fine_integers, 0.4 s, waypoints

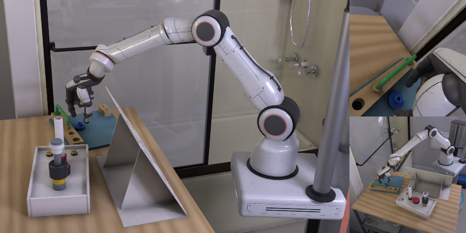R 754 -306 67, -1 1 -100, 74 -68 -1, 35, tips 21 27 177, 22 105 178, 9 62 105, -14 57 94, -30 55 85. Base. Camera 402 1439 886, -1 -91 -42, -100 -1 4
75364,-30558,6705,-28655,-12607,71,3481,2120,2730,17677,2164,10521,17828,875,6161,10538,-1425,5688,9372,-2997,5541,8468,0,0,0

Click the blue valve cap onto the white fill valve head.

75462,-30529,5924,-28747,-12616,45,3477,2149,2721,17677,2233,10550,17827,855,6184,10514,-1435,5688,9389,-2960,5545,8393,-1,-13,-2
